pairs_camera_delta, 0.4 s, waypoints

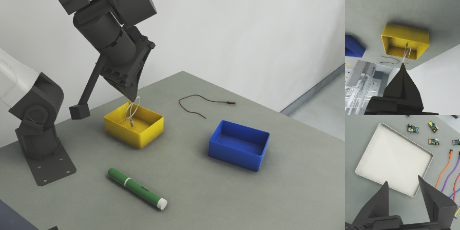R 309 177 264, 29 57 77, 95 -11 -28, 75. L -82 -36 612, 35 42 84, -79 -34 50, 0. Camera 394, 2 -83 -55

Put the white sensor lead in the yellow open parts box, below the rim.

R: position x=+0 y=+0 z=+0 | L: position x=+13 y=+40 z=+10 rotation rx=+0.4 ry=+0.5 rz=-0.5
